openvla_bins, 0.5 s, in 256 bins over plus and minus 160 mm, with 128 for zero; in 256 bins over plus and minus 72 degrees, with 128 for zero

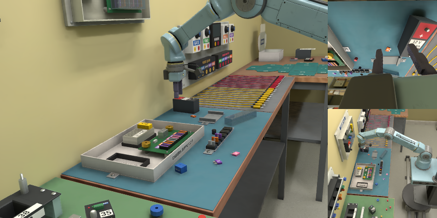R 48 -54 1134, 6 96 27, 27 -27 92, 51. Base. Camera 342, -6 -96 -27

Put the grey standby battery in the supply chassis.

144 123 165 130 157 136 181 128 128 128
